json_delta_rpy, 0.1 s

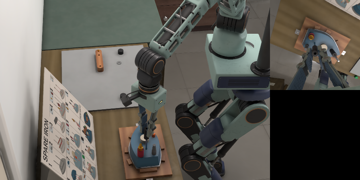R 367 436 943, 1 -1 -100, 73 -68 1, 16. Base. Camera 420 1418 1988, -1 -75 -66, -100 1 1

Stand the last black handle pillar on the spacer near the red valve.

{"arm": {"position": {"x": -0.1, "y": 0.0, "z": -13.1}, "grip": 0.05}}
